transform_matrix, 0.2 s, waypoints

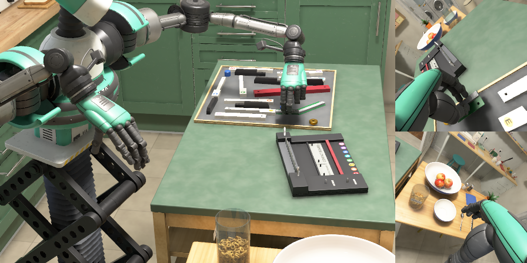R 403 -332 269, 1 0 -100, 100 1 1, 96, tips 15 -12 123, 21 106 124, 4 106 125, -13 107 122, -28 104 102. L 493 419 56, 1 -2 -100, -29 96 -2, 9, tips 15 -34 124, 23 -59 125, 6 -57 125, -10 -41 61, -22 -40 56. Base. Camera 1098 -1283 915, -42 78 -46, 89 45 -4
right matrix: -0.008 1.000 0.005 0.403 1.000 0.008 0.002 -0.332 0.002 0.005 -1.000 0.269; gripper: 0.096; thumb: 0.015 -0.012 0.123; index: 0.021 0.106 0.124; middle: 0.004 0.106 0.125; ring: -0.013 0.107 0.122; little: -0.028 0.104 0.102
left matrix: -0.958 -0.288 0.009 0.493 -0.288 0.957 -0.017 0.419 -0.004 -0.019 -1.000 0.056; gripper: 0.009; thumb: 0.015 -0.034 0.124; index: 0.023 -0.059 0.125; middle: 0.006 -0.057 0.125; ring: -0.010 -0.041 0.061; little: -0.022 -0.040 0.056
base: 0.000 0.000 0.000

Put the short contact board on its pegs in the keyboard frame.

left matrix: -0.950 -0.313 0.010 0.495 -0.313 0.949 -0.017 0.416 -0.004 -0.019 -1.000 0.075; gripper: 0.000; thumb: 0.015 -0.037 0.123; index: 0.024 -0.058 0.126; middle: 0.006 -0.055 0.124; little: -0.021 -0.039 0.056
